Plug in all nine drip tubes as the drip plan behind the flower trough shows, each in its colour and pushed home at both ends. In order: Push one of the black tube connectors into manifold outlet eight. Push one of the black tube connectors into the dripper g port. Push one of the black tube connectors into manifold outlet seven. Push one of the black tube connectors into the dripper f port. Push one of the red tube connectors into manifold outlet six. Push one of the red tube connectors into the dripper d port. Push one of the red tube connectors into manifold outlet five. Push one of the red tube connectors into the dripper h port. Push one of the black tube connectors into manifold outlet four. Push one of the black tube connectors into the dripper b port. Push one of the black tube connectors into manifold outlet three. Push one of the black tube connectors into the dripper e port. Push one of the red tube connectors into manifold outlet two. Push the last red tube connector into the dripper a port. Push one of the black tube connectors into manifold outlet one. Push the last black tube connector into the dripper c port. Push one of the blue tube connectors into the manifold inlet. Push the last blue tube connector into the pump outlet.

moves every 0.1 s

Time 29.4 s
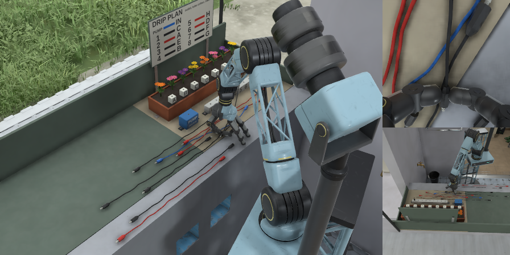C541 R539839626498600490594499465007t500482657i530615665m500513659r470608670e558688554

R503461509509497500500i500492505r500492505
R504448512515495499500t500517490i500492505r500493504e506469460
R501440517518494497500i500492505m500474484r500494503e505468455
R497437523520494496500i500492505
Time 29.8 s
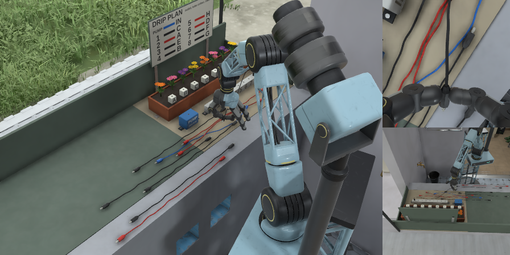C541 R541817633500599512596503472007t500483657i530606670m500513659r470600674e560677539

R490440530520494496500i500492505r500497501
R485443534520494496500i500491504r500497501
R481447539520494497500i500492504r500496501
R479450541520494497500
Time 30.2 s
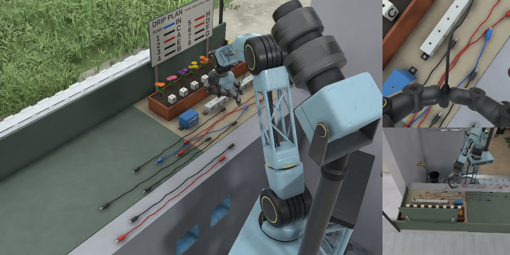C541 R536796646503593536598505480007t500483658i530597675m500513659r470596676e557670526

R479451544520495498500
R480454547520495498500e490501496
R486459552520495499500
R494464556519494499500
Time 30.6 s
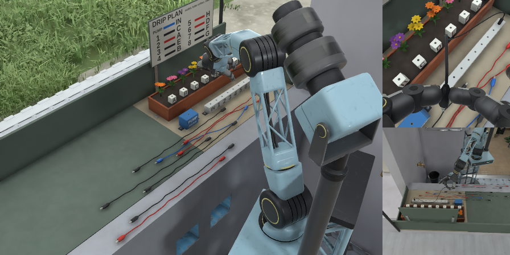C541 R528774669501578562599506491007t500483658i530595676m500513659r470594676e554670524

R505472560519494500500
R516480562519494500500
R529491562518494501500
R536499560518494501500
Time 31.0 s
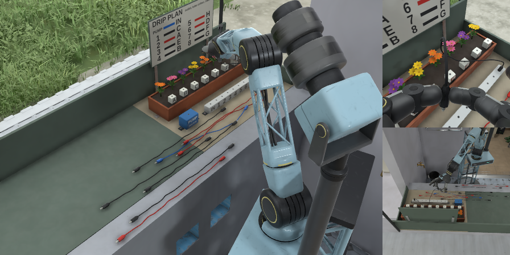C541 R536767695495561579600507501007t500483658i530595676m500513659r470594676e554675534

R541506558518493501500
R540510558517493501500e525526545
R540514559517493502500
R534518560516492502500
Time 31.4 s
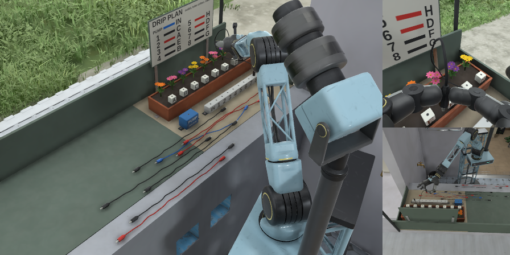C541 R552770719486541590599506513007t500483658i530595676m500513659r470594676e565685552

R528521557515493502500
R522522554514493501500e519549548
R514525549513493501500
R511528544511494501500
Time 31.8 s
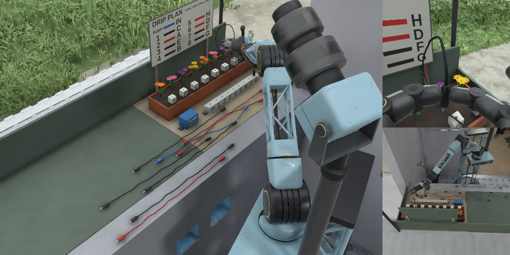C541 R559778741476525594597503523007t500483658i530595676m500513659r470594676e575705572

R510531539511495501500
R507538530511495501500
R504547520510495501500
R503544510507496501500
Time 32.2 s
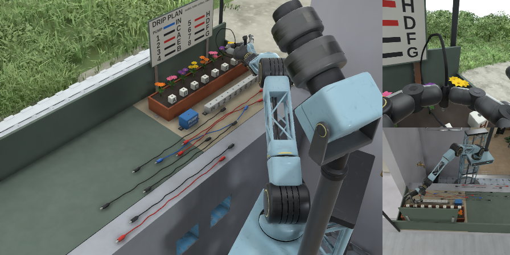C541 R562794753469512594595500531007t500483658i530595676m500513659r470594676e580726585

R501534503
R500519500
hold
hold
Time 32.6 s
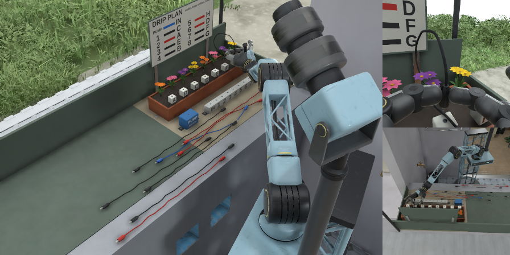C541 R562801753469510594595500532007t500483658i530595676m500513659r470594676e581734589

hold
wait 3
R500501499
hold
hold
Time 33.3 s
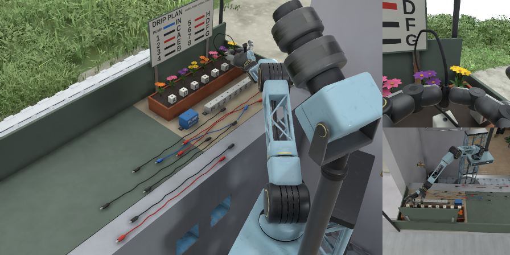C541 R562801753469510594595500532007t500483658i530595676m500513659r470594676e581734589

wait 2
R501503498
R502507496
R502509497
R501508500
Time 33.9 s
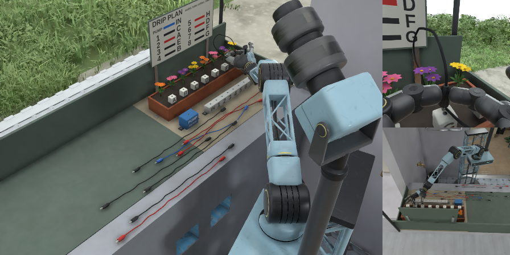C541 R563804752469510594595500531007t500483658i530595676m500513659r470594676e581735589

R501505503e496506502
R503502505e497506502
R503500506e500506501
R504500506e503506501
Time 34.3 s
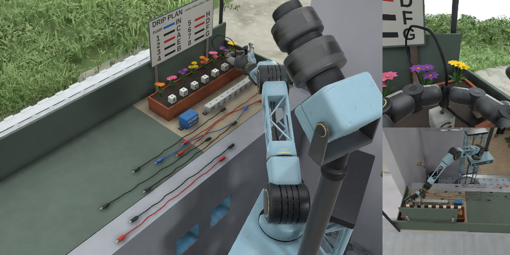C541 R564805754469510594595500531007t500483658i530595676m500513659r470594676e580737590

R503499506
R503500505
R503500503
R501500500
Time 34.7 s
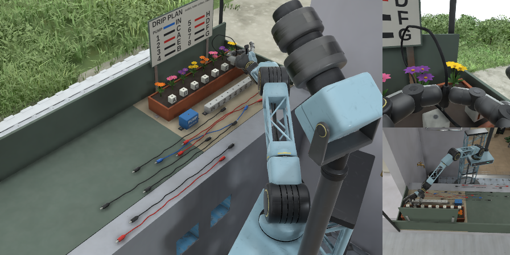C541 R565805756469510594595500532007t500483658i530595676m500513659r470594676e582740591

R497499495
R495498490
R496496491
R497495495
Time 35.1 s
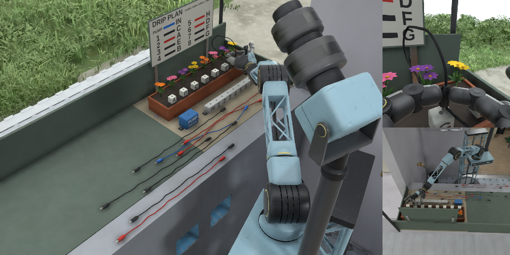C541 R564804753469510594595500531007t500483658i530595676m500513659r470594676e581736590

hold
hold
hold
hold
R499500498501500498500
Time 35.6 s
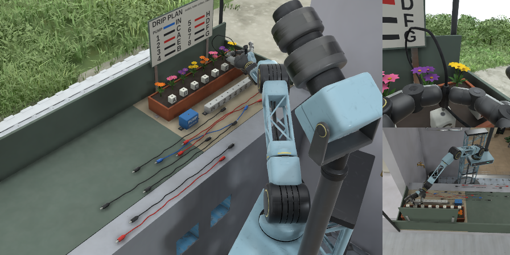C541 R563804753469510594595500531007t500483658i530595676m500513659r470594676e580736589

R499500498502500496500
R499502498
R499504499
R499506500
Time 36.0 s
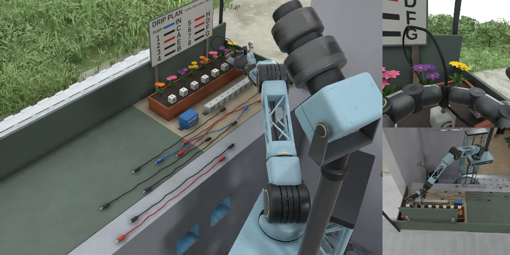C541 R563805752469510595595496531007t500483658i530595676m500513659r470594676e579736589

R499505500
R500504500
R500504500
hold
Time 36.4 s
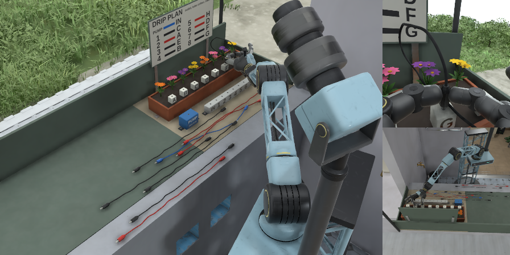C541 R563806753469510595595496532007t500483658i530595676m500513659r470594676e579737590

R500502499500500499500
hold
R500502499500500500500
hold
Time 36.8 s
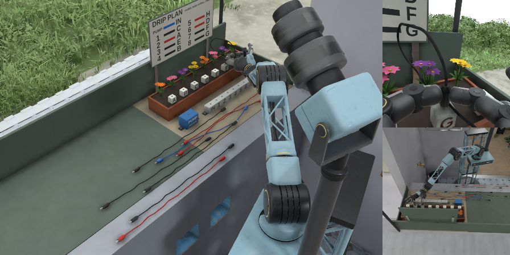C541 R563807752469510595595496532007t500483658i530595676m500513659r470594676e579737590

R500502500
R500504500
R500507500
R500509500
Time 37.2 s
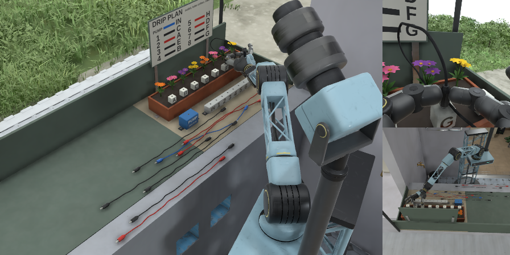C541 R563807752469510595595496532007t500483657i530595676m500513659r470594676e579738590

R500510500
R500511500
R500512500
hold
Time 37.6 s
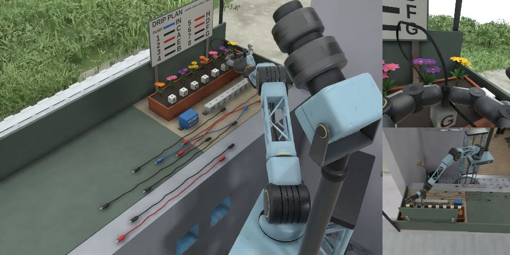C541 R563808753469509595595496532007t500483657i530595676m500513659r470594676e579739591

hold
hold
R500509499
R500510499
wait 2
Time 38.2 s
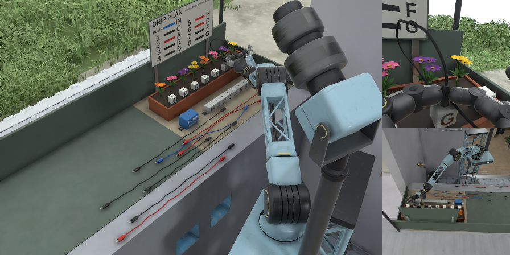C541 R563809753469509595595496532007t500483657i530595676m500513659r470594676e579739591

R500504500
R500499501
R500498501
R500498500
hold
R500498500
hold
